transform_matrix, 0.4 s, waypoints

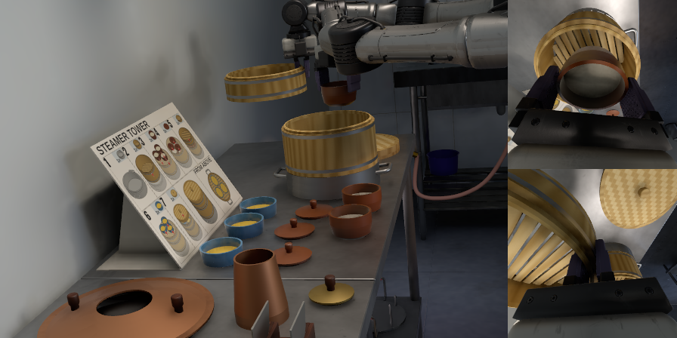R 674 -418 254, 0 0 -100, -93 -36 0, 13. L 515 -211 249, 0 0 -100, -91 42 0, 88. Base. Camera 26 1503 557, 39 -88 -27, -92 -36 -13
right matrix: 0.360 -0.933 -0.002 0.674 -0.933 -0.360 0.000 -0.418 -0.001 0.001 -1.000 0.254; gripper: 0.013
left matrix: -0.419 -0.908 0.002 0.515 -0.908 0.419 0.003 -0.211 -0.004 0.000 -1.000 0.249; gripper: 0.088
base: 0.000 0.000 0.000

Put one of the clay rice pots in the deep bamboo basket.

right matrix: 0.360 -0.933 0.008 0.675 -0.933 -0.360 0.003 -0.418 0.000 -0.008 -1.000 0.255; gripper: 0.000
left matrix: -0.419 -0.908 0.002 0.515 -0.908 0.419 0.003 -0.211 -0.004 -0.001 -1.000 0.170; gripper: 0.075
base: 0.000 0.000 -0.001
